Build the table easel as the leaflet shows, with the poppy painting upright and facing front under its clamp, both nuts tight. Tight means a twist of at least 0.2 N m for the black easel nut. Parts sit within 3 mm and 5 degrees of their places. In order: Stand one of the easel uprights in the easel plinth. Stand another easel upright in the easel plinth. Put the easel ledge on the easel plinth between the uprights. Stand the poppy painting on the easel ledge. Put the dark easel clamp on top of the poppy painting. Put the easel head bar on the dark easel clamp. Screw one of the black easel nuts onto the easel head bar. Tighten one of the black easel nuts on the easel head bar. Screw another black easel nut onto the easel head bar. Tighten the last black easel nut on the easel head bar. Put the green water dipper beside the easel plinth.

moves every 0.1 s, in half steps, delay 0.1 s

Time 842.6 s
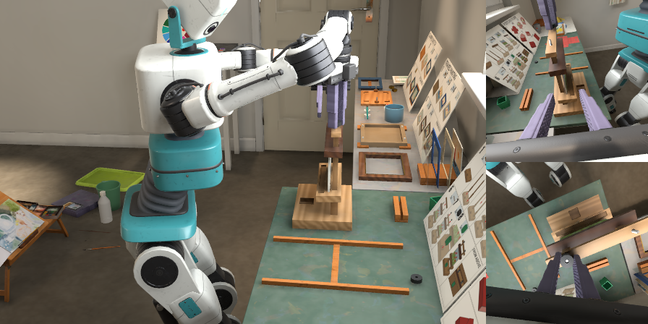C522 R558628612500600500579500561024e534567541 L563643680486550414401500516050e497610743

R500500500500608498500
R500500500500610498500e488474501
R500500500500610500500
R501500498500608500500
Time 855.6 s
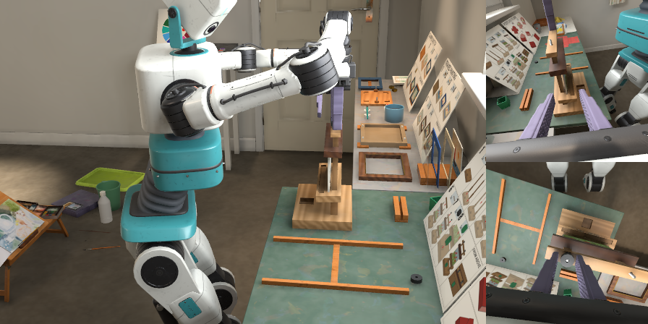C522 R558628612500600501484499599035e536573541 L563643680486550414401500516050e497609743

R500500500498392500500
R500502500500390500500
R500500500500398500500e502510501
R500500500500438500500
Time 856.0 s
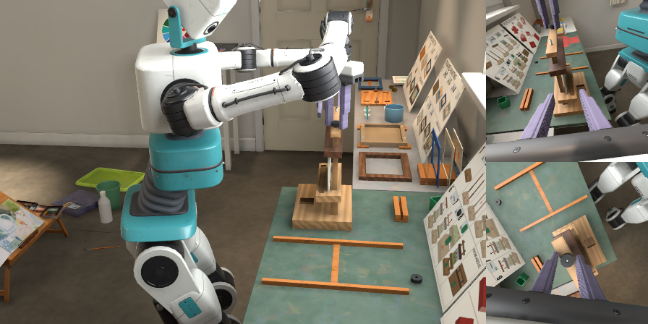C522 R558628612500600500418500557035e537577541 L563643680486550414401500516050e497610743

R500500500500478500500
R500500500
R500500500500500500465
hold
hold
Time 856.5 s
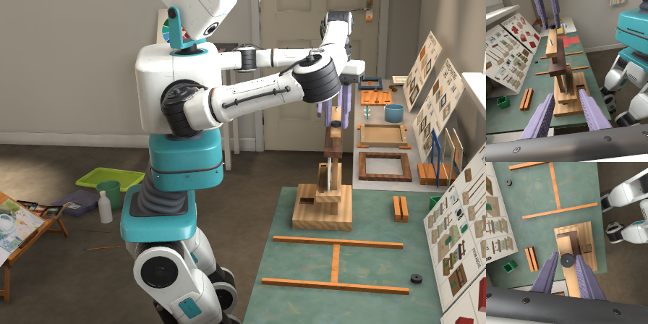C522 R558628612500600500412500548035e537577541 L563643680486550414401500516050e497610743

hold
hold
hold
R500500500500508500500
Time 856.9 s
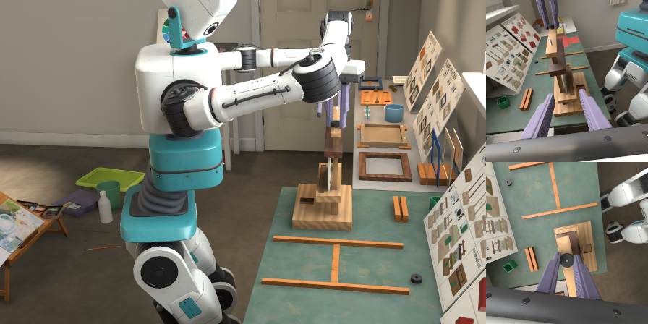C522 R558628612500600500412500548026e537577541 L563643680486550414401500516050e497610743

R500500500500546500500
R500500500500588500500
R500500500500606500500
R500500500500608500500e493480498
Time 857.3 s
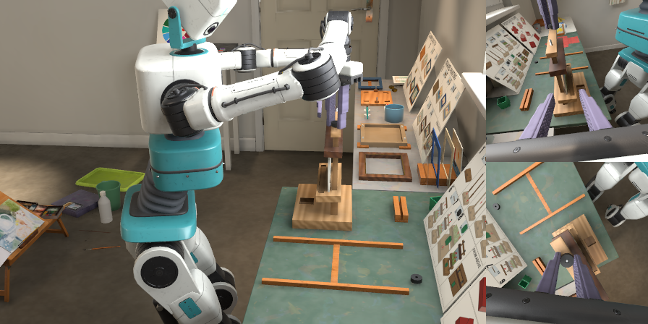C522 R558628612500600500450500587026e537575541 L563643680486550414401500516050e497610743

R500500500500608500500
R500500500500608500500
R500500500500608500500
R500500500500608500500e492478500
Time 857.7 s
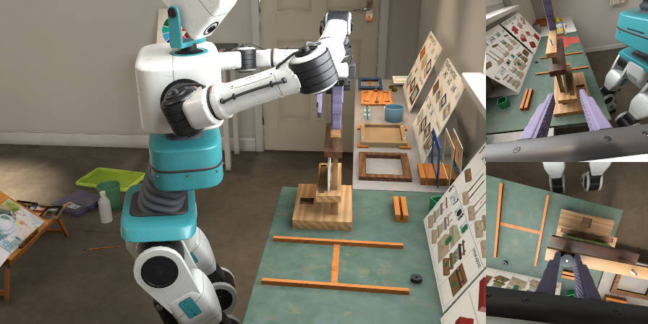C522 R558628612500600500529500596026e535572541 L563643680486550414401500516050e497610743

R500500500500610500500
R500500500500610500500
R500500500500608500500
R500500500500608500500e490478502
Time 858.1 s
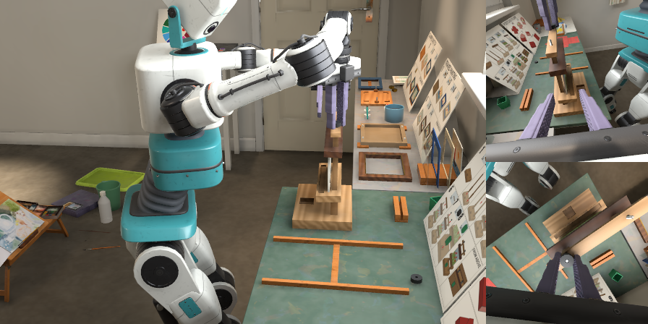C522 R558628612500600500590500543026e534567541 L563643680486550414401500516050e497609743

R500500500500608500500
R500500500500608500500
R500500500500608500500e488476503
R500500500500610500500
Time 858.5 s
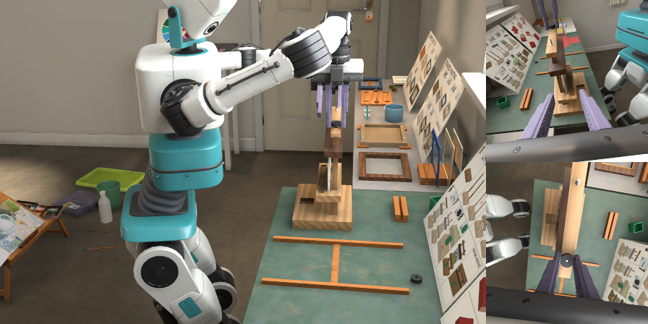C522 R558628612500600500593500464026e531562542 L563643680486550414401500516050e497609743

R500500500500610500500
R500500500500608500500
R500500500500608500500e483472508
R500500500500608500500
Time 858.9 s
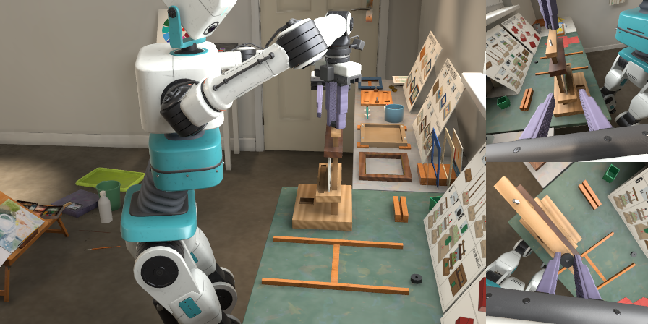C522 R558628612500600500536500407026e529557543 L563643680486550414401500516050e497610743

R500500500500608500500
R502500500500608500500
R500500500500608500500e482470513
R500500500500610500500
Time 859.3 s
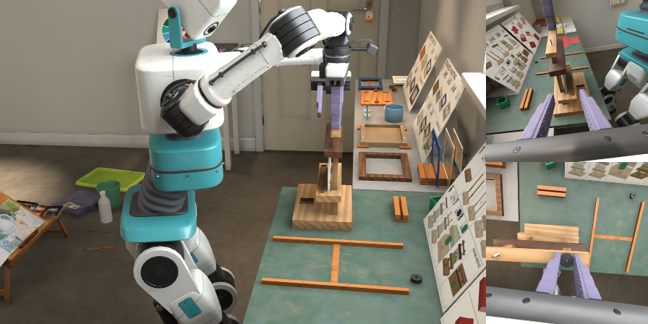C522 R558629612500600500457500410026e525551545 L563643680486550414401500516050e497609743

R500500500500610500500
R500500500500608500500
R500500500500608500500
R500500500500600500500
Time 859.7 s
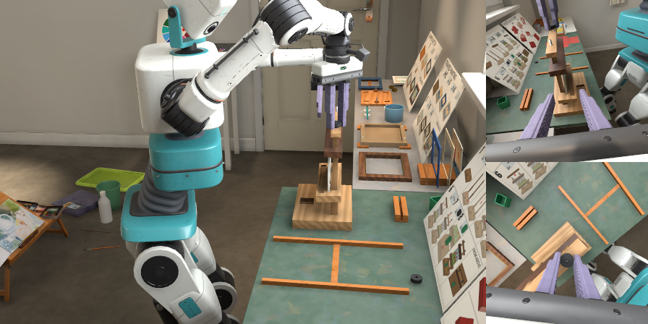C522 R558629612500600500404500471026e521546548 L563643680486550414401500516050e497609743

R500500500500562500500
R502498500500522500500
hold
hold
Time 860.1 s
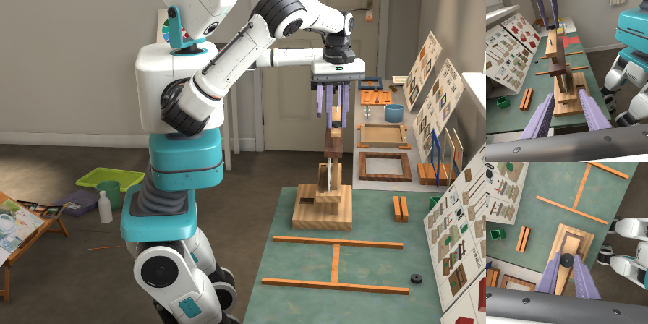C522 R558629612500600500400500498026e520544550 L563643680486550414401500516050e497609743

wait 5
R500498500500500500510
R500498500500500500509
hold
hold
hold
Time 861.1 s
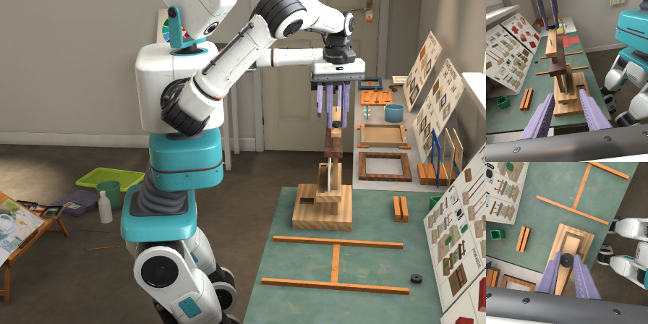C522 R559628612500600500400500498035e520544550 L563643680486550414401500516050e497609743

hold
R500500500500476500500e500500498
R498500500500434500500
R498500499500404500500
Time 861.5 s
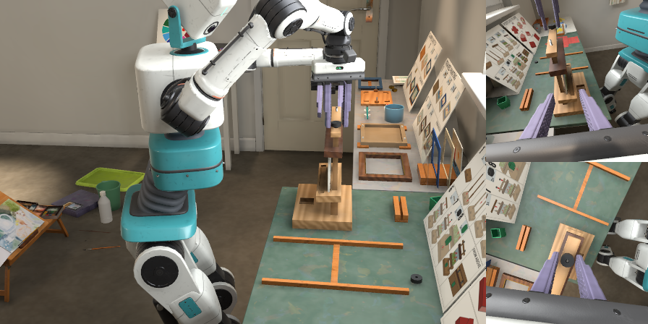C522 R558628612500600500401500484035e520545549 L563643680486550414401500516050e497609743

R500502498500394500500
R502500500500392500500
R500500500500392500500
R500500500500392500500
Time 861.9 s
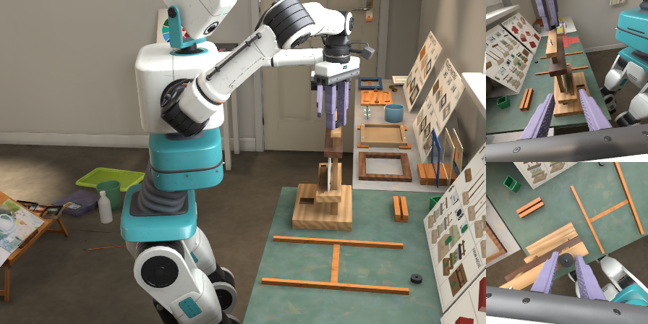C522 R558628612500600500443500418035e525551545 L563643680486550414401500516050e497609743

R500502500500394500500e514524490
R500500500500394500500
R500500500500392500500
R500500500500392500500
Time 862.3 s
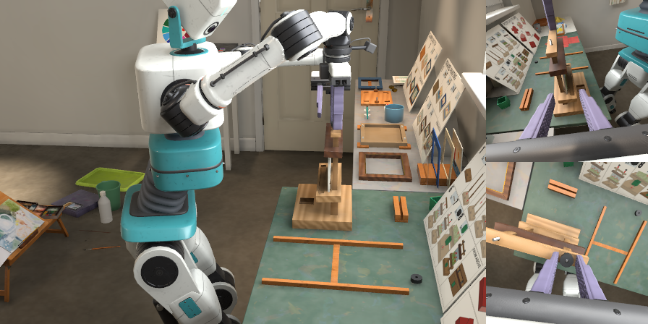C522 R558628612500600500520500402035e529557543 L563643680486550414401500516050e497610743

R500500500500394500500e511520493
R500500500500394500500
R500500500500392500500
R500502500500392500500
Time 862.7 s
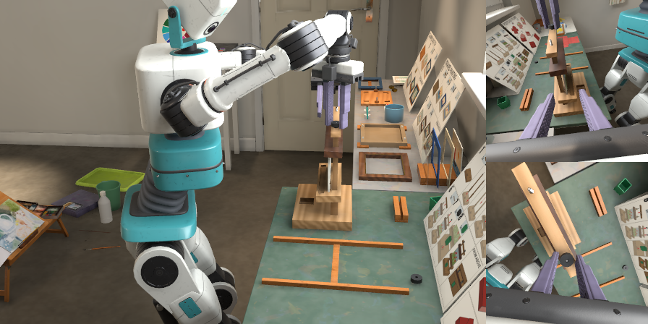C522 R558628612500600500585500447035e531562542 L563643680486550414401500516050e497609743

R500502500500392500500e510520498
R500500500500392500500
R500500500500394500500
R500500500500418500500
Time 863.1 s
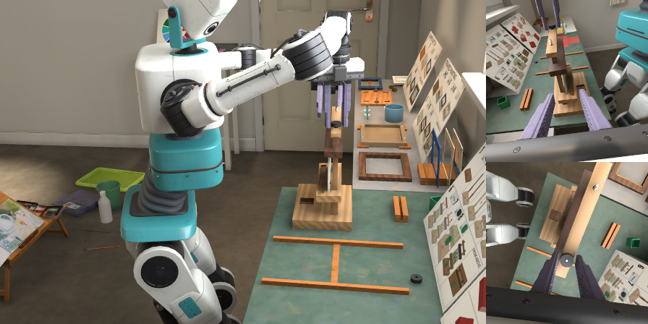C522 R558628612500600500597499526035e533567541 L563643680486550414401500516050e497610743

R500500500500460500500
hold
hold
R500500500498500500465
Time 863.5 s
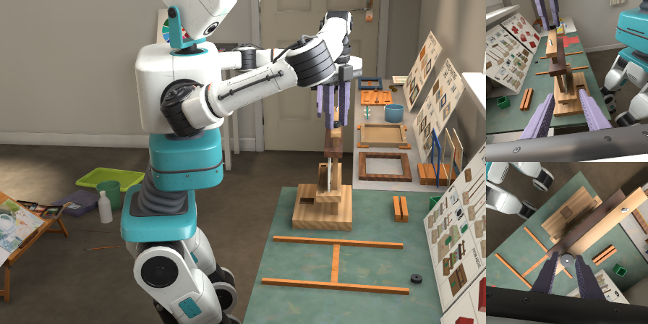C522 R558628612500600500586499552035e534568540 L563643680486550414401500516050e497610743

hold
hold
hold
hold
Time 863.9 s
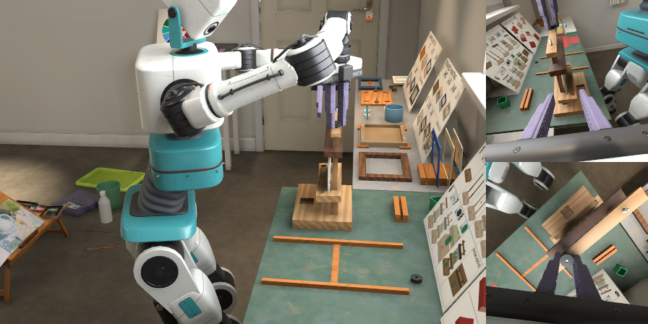C522 R558628612500600500586500552025e534568541 L563643680486550414401500516050e497610743

hold
R500500500500526500500e496490499
R500500500502568500500
R500500500502598500500
R500500500500606500500e488478503
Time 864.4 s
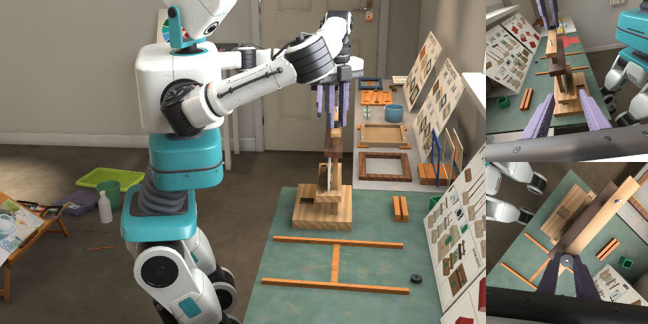C522 R558628612500600500598500520025e533566541 L563643680486550414401500516050e497609743

R500500500500608500500
R500500500500608500500
R500500500500608500500
R500500500500608500500e487472505
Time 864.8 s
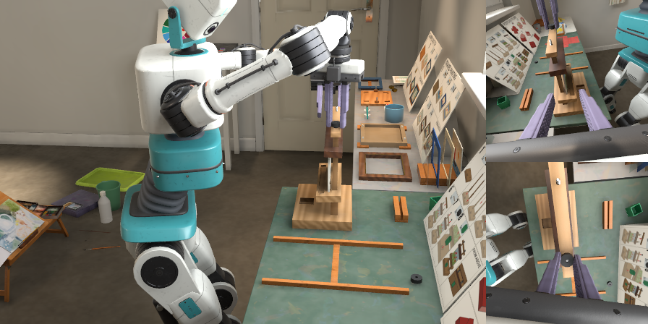C522 R558628612500600500582500443025e531561542 L563643680486550414401500516050e497610743

R500500500500606498500
R500500500500606498500
R502500500500608500500
R502500500500608500500e482472511
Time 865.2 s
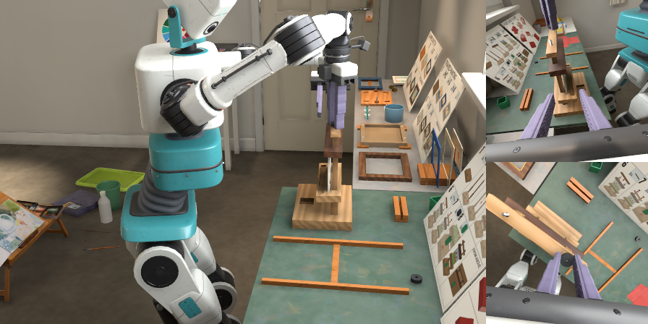C522 R558628612500600500515500401025e528556543 L563643680486550414401500516050e497609743

R500500500500598500500
R500500500500582498500
R500500500498572500500
R500500500500568500500
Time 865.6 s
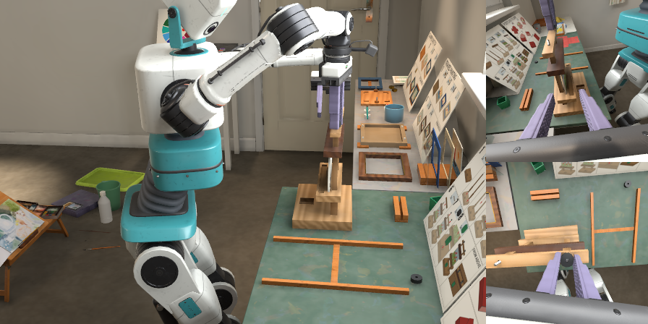C522 R558628612500600500449500414025e524551545 L563643680486550414401500516050e497610743

R500500500500552500500
R500500500
R500500500500508500500
hold
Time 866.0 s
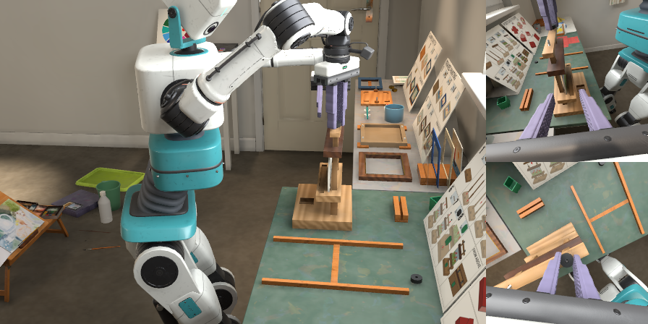C522 R558628612500600500426500432024e523549546 L563643680486550414401500516050e497610743

hold
R500500500500526500500
R500500500500548500500
R500500500500536500500
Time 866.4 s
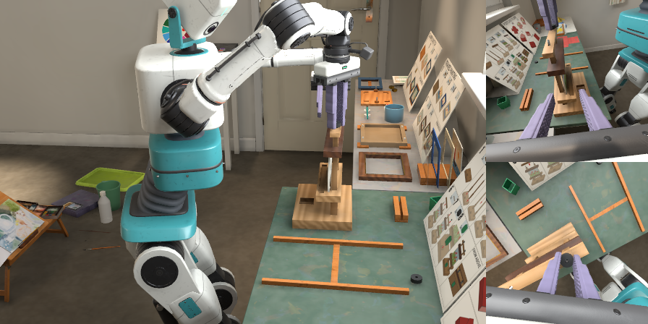C522 R558628612500600500419500442024e523548547 L563643680486550414401500516050e497610743

hold
hold
R502500500500504500500
hold
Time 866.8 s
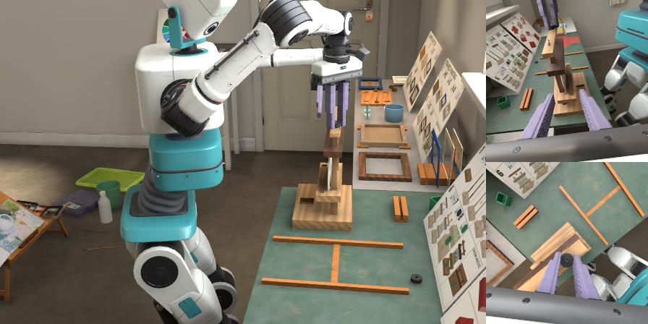C522 R558628612500600500413500450024e522548547 L563643680486550414401500516050e497610743

R500500500500500500500
R500500500500494500500
R500500500500492500520
hold
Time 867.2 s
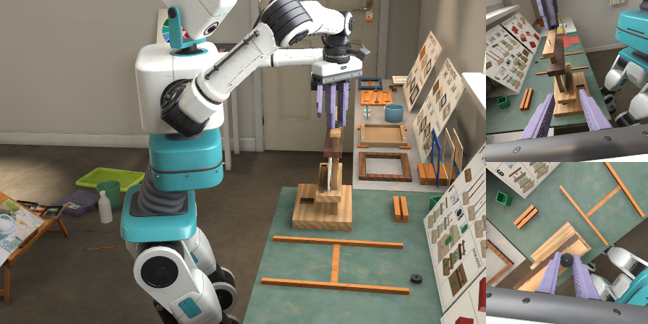C522 R558628612500600500415500448024e523548547 L563643680486550414401500516050e497610743

hold
hold
hold
hold
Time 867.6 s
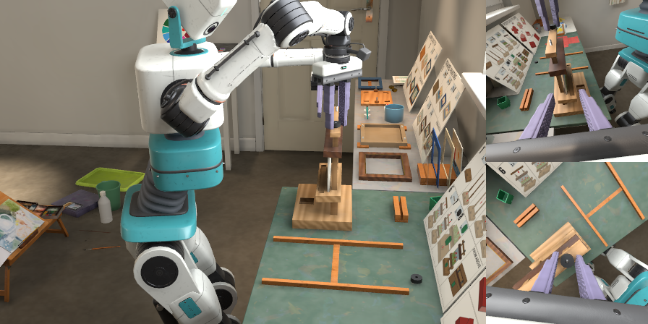C522 R558628612500600500415500447044e523548547 L563643680486550414401500516050e497610743

R500488500
R500468500
R508464484500492500500
R524476453500480500500
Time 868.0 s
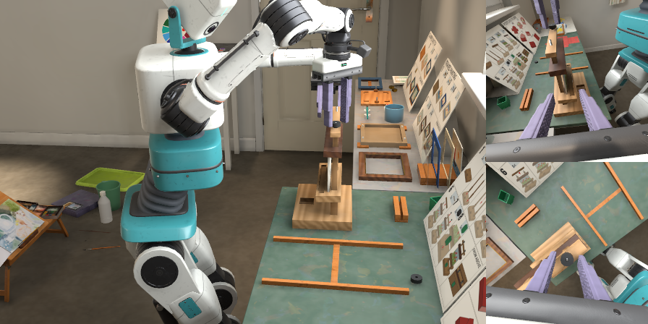C522 R559624611500600500416500446044e521547545 L563643680486550414401500516050e497610743

R536496429500472500500e497514453
R542516418500468500500
R540534418498464500500
R537550425498464500500
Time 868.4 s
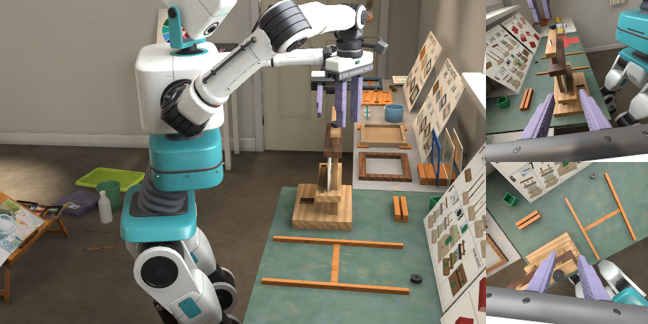C522 R566624596500600501429500429044e522552534 L563643680486550414401500516050e497610743

R536562429500464500500
R533568434500464498500
R532570437500464498500
R532570439500464498500
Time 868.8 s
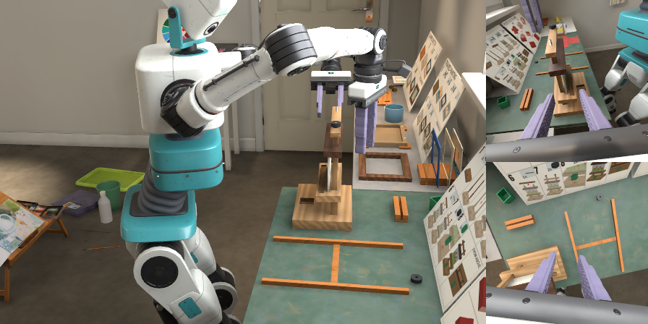C522 R574638581500600500451500413044e524562525 L563643680486550414401500516050e497610743

R532570439500466500500
R532570439500466500500e507552469
R532570439500464498500e506554472
R530570439500464498500
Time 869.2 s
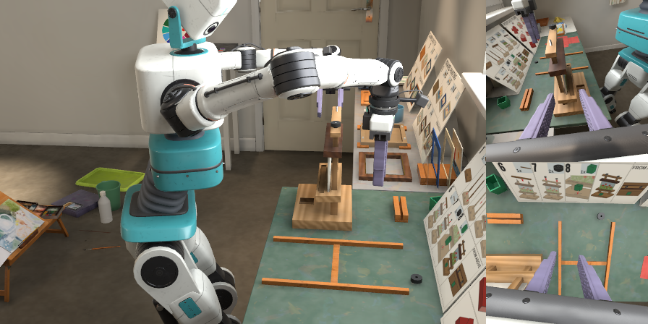C522 R581654567499600501476500403044e525574518 L563643680486550414401500516050e497610743

R530568439500464498500
R532568439500464498500
R532570437500464500500
R532572439500464500500
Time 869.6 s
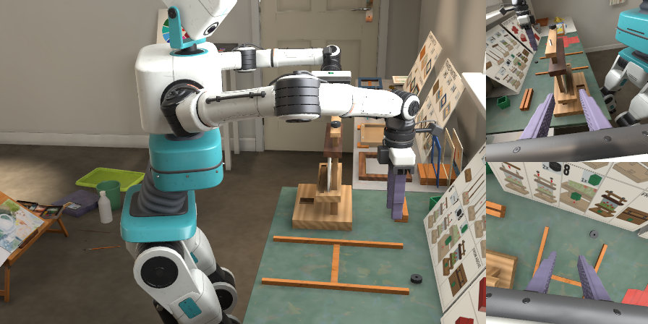C522 R588669553500600500504500400044e526583515 L563643680486550414401500516050e497610743

R530570439500466498500
R531566441500468498500
R527556448500472498500
R518542465500480498500
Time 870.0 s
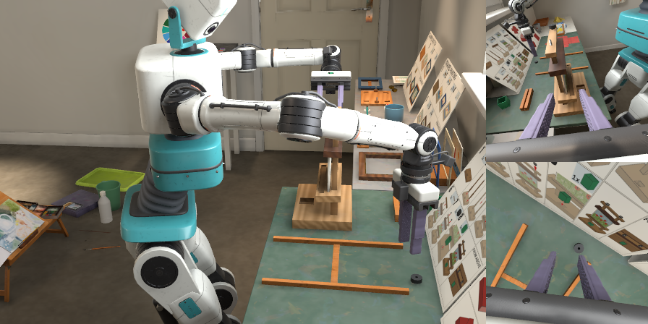C522 R594684540499600501528501404044e528593516 L563643680486550415401500516050e497610743

R511524479500488498500
hold
hold
hold
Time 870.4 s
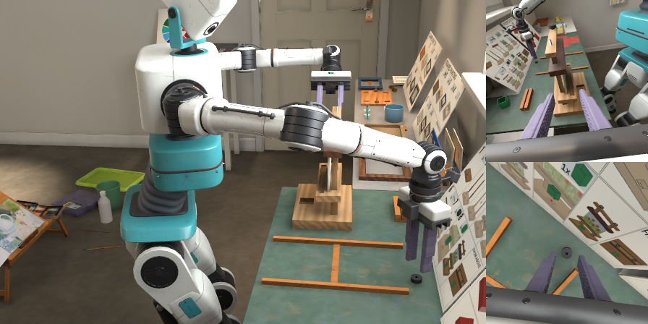C522 R596689536500600501536501407044e529595516 L563643680486550414401500516050e497610743

hold
R500514500
R500530500498500500500
R498540500
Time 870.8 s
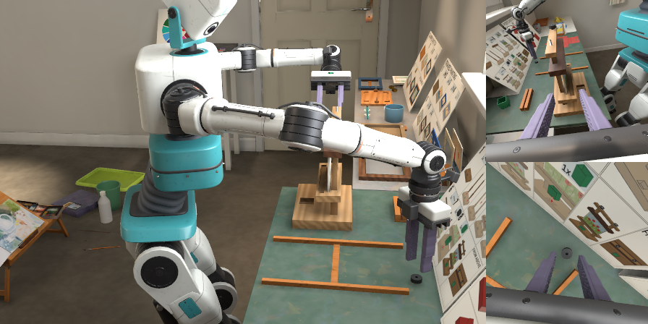C522 R596691536500600500536500407044e529596517 L563643680486550414401500516050e497610743

R500540500
R500536498
R500528500
R498516500
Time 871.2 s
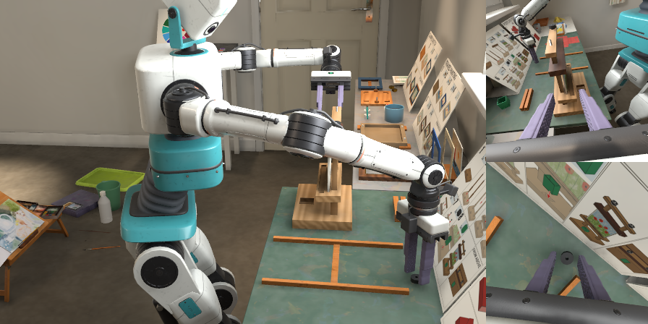C522 R596699536500600500536500407044e530600518 L563643680486550414401500516050e497610743

hold
R500502500
R500500500500500500460
R500500500500500500460
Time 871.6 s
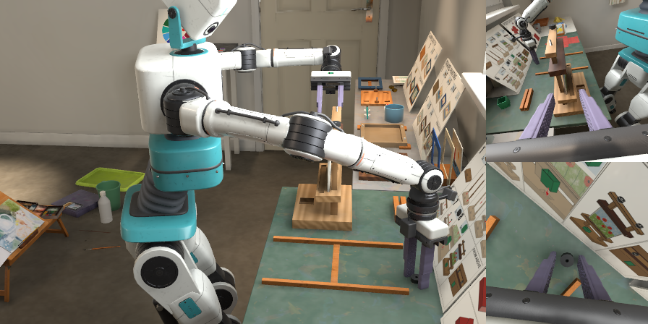C522 R596700536500600500536500407044e530601519 L563643680486550414401500516050e497610743

R500500500500500500460
R500500500500500500462
hold
hold
R500496500
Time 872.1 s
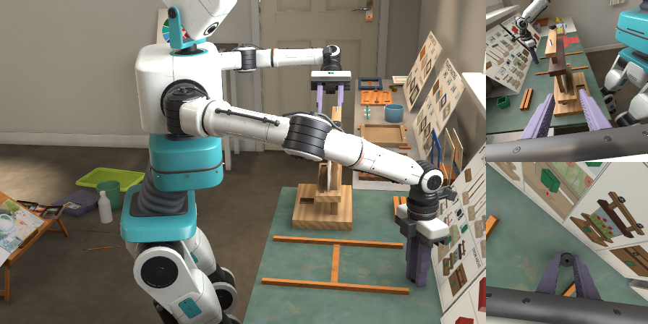C522 R596700536500600500536500407025e530601519 L563643680486550414401500516050e497610743

R500482500e500484498
R500466500
R502450500
R500444500
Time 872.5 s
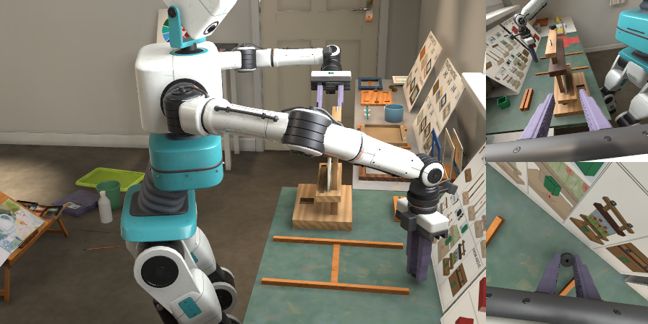C522 R596693536500600500536500407025e529596517 L563643680486550414401500516050e497609743

R500450500
R498464500
R500480500
hold
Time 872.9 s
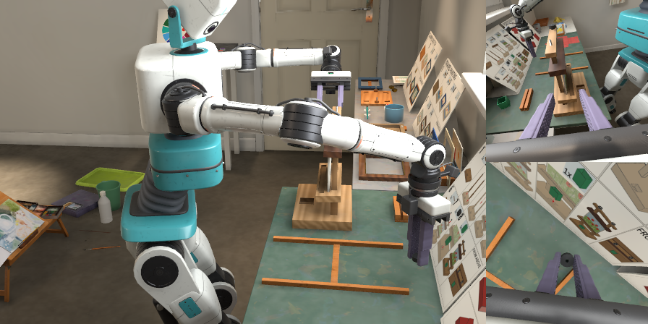C522 R596685536500600500536500407025e528593516 L563643680486550414401500516050e497609743

hold
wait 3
R500502500
hold
hold
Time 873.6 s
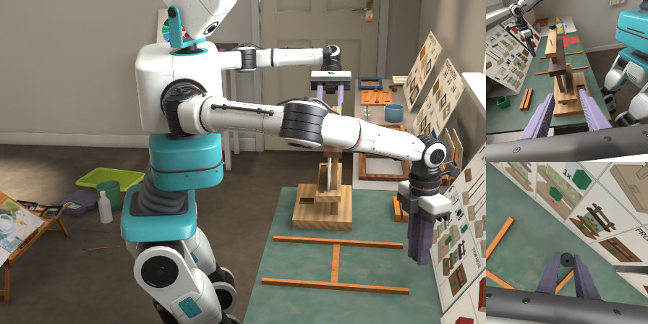C522 R596685536500600500536500407025e528593516 L563643680486550414401500516050e497609743

hold
R496488515500492500500
R490474533500484500500
R484456553500476500500
R479448567500468500500
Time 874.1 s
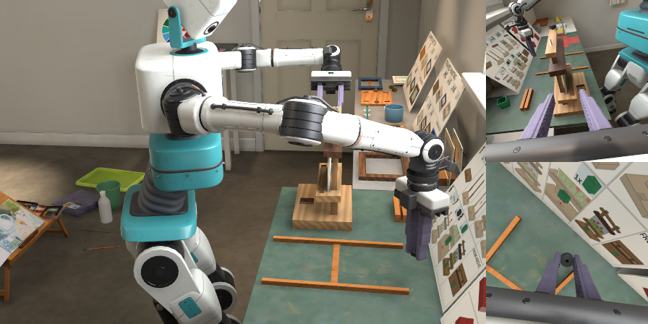C522 R594682541500600499543499410025e528590516 L563643680486550414401500516050e497609743

R479442573500464500500
R477442574500464502500e504464517
R479444573500464502500
R479444573500464502500
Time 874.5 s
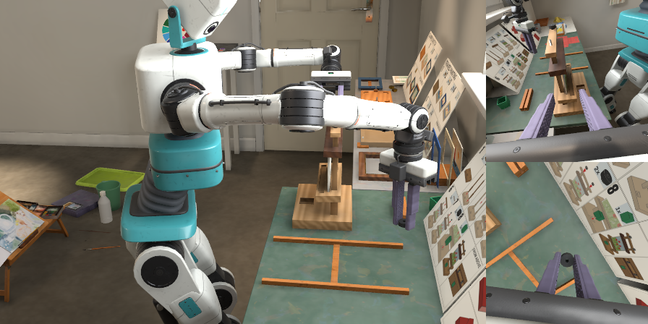C522 R590669557501600499566499425025e528582519 L563643680486550414401500516050e498610743

R479444573500464502500
R480444571500462502500
R478446569500462502500
R478446569502464500500
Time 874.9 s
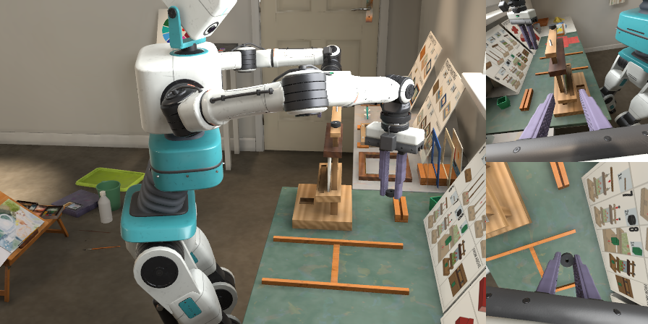C522 R585657573500600499584500446025e530577524 L563643680486550414401500516050e497610743

R480446571502464500500
R480444571500464500500
R478444571500464502500e509470545
R478444571500464502500
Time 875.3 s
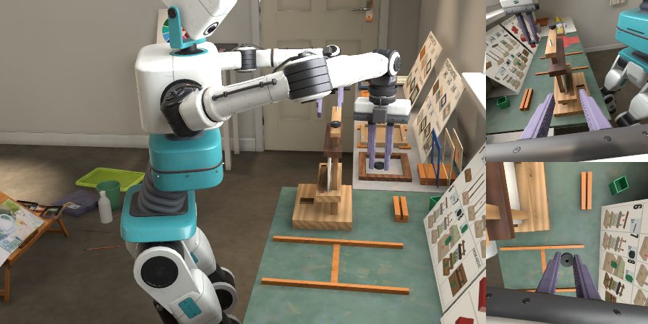C522 R581644588500600500596500471025e532571533 L563643680486550414401500516050e497610743

R480444571500464500500
R479444573500464500500
R479444575500464500500
R477444576500462500500
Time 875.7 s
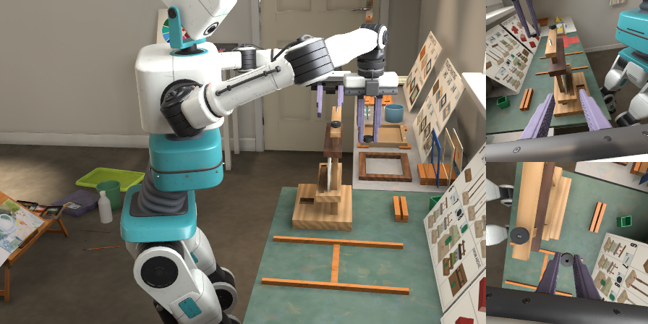C522 R576632604500600500600500499025e534566544 L563643680486550415401500516050e497610743

R476450578500462500500
R477456582500464500500
R475464584500464500500
R476470586502464500500e495486573
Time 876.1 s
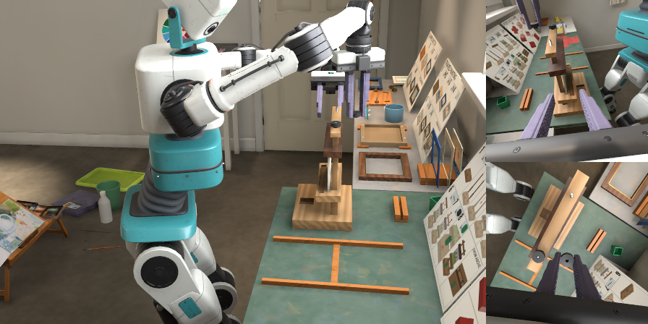C522 R571621622500600499596500527025e534563559 L563643680486550415401500516050e497610743

R474478589502464500500
R476484586502466500500
R479500573500470500500
R485516555500478500500
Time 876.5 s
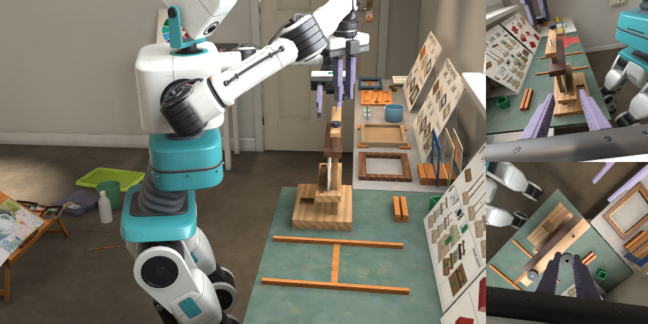C522 R566617640500600500586500552025e533562576 L563643680486550414401500516050e497610743

R491528531502488500500
R497532511502496500500
R500522500
R500508500
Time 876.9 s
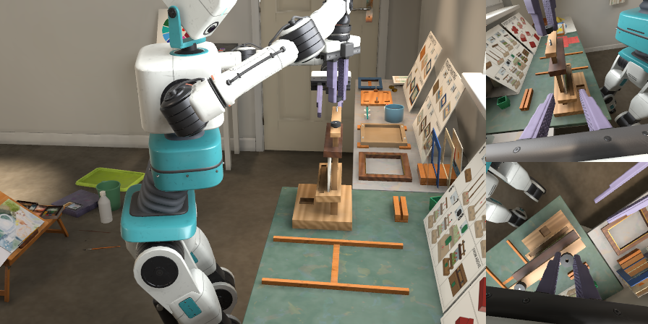C522 R564623646500600500581500558025e533565578 L563643680486550415401500516050e497610743

R500500500500500500500
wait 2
R500502500
R500506500
R502512500
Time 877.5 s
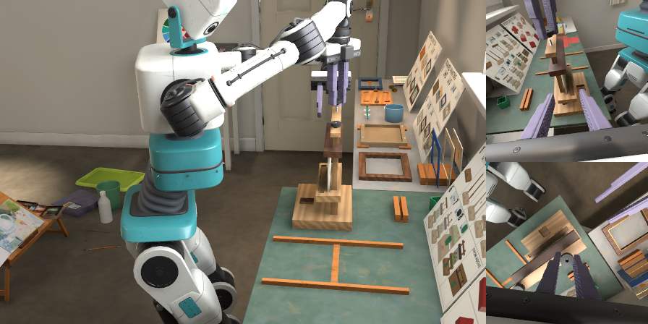C522 R564623646500600500581500559025e534565578 L563643680486550414401500516050e497610743

R502516500
R500518500
R500518500
hold
